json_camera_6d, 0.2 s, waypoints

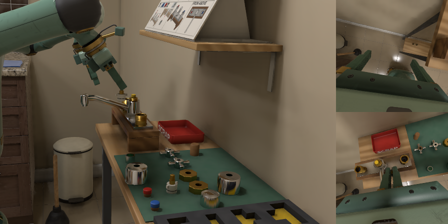R -137 -80 1111, 51 77 38, 30 25 -92, 7. L -290 -130 1491, 29 90 34, 29 25 -92, 110. Base. Camera 385, 4 -97 -25
{"right": {"position": [-0.137, -0.080, 1.111], "rotation": [0.804, -0.586, 0.101, 0.301, 0.254, -0.919], "gripper": 0.007}, "left": {"position": [-0.290, -0.130, 1.491], "rotation": [0.912, -0.363, 0.192, 0.295, 0.254, -0.921], "gripper": 0.110}, "base": [0.000, 0.000, 0.000]}

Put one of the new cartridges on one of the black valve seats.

{"right": {"position": [-0.151, -0.098, 1.155], "rotation": [0.803, -0.588, 0.101, 0.303, 0.257, -0.918], "gripper": 0.000}, "left": {"position": [-0.290, -0.131, 1.491], "rotation": [0.912, -0.363, 0.192, 0.295, 0.253, -0.921], "gripper": 0.110}, "base": [0.000, 0.000, 0.000]}
